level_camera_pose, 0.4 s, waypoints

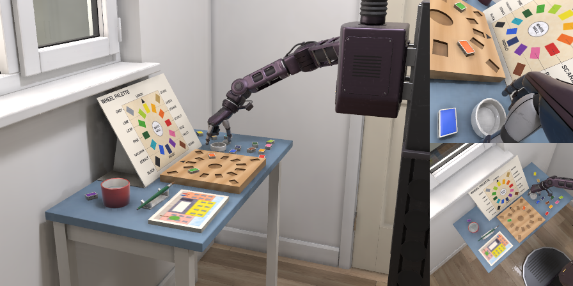R 9 580 1782, 0 100 0, -92 0 -40, 50, tips 13 -3 104, 13 82 105, 5 37 62, -8 34 55, -18 33 50. Base. Camera 623, 0 31 95, 100 1 0
R502645696500600500408500460050t500500500i500500500m500500500r500500500l500500500 B500500500

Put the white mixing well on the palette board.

R502650696500600500408500460050l501500499
